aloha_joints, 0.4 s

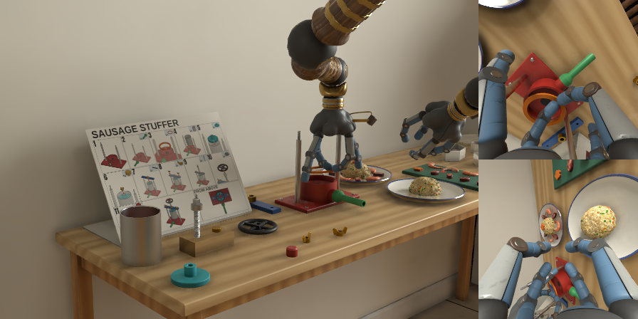R joints 93 57 -143 124 -21 -63 -51, 543 -338 166, 76 -16 -63, -33 75 -58, 48, tips 0 -33 179, 33 0 179, 0 34 179, -34 0 179. L joints 5 52 -83 64 55 -81 61, 658 -102 101, -5 1 -100, -100 -2 5, 2, tips 0 10 163, 116 0 177, 0 -12 164, -116 0 177. Torso joints 536. Base. Camera -590 1339 591, 73 -64 -24, -66 -75 0
[0.084, 0.915, -1.448, 1.118, 0.964, -1.418, 1.063, 0.01, 0.000, 0.010, 0.163, 0.116, 0.000, 0.177, 0.000, -0.012, 0.164, -0.116, 0.000, 0.177, 1.624, 1.002, -2.488, 2.165, -0.372, -1.104, -0.887, 0.24, 0.000, -0.033, 0.179, 0.033, 0.000, 0.179, 0.000, 0.034, 0.179, -0.034, 0.000, 0.179, 0.536, 0.000, 0.000, 0.000]

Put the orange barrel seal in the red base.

[0.078, 0.921, -1.442, 1.092, 0.959, -1.400, 1.045, 0.00, 0.000, 0.003, 0.158, 0.116, 0.000, 0.177, 0.000, 0.003, 0.152, -0.116, 0.000, 0.177, 1.625, 1.003, -2.488, 2.165, -0.372, -1.103, -0.886, 0.24, 0.000, -0.033, 0.179, 0.032, 0.000, 0.179, -0.001, 0.034, 0.179, -0.033, 0.000, 0.178, 0.536, 0.000, 0.000, 0.000]
